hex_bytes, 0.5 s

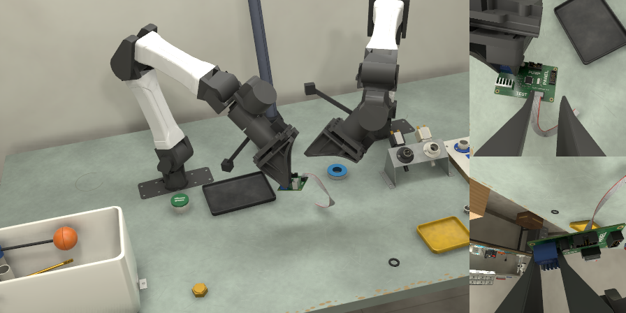R 46 826 966, 65 63 -42, 30 29 91, 20. L 108 785 1023, -61 79 -9, 31 34 89, 28. Camera 984, -5 61 79, 100 8 0

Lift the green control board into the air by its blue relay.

8008008007FC7FE7FBDD77FD803806800800800A16
